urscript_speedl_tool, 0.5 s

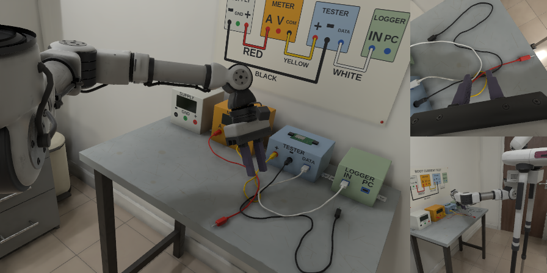R 162 411 649, 31 87 -39, -80 1 -61, 30. Base. Camera 500, 4 46 89, 100 -9 0

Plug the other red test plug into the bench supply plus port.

speedl(in_tool([0.024, 0.091, 0.012, -0.61, 0.02, 1.07]), a=5)
rq_move(186)
set_base([0.000, 0.000, 0.000])
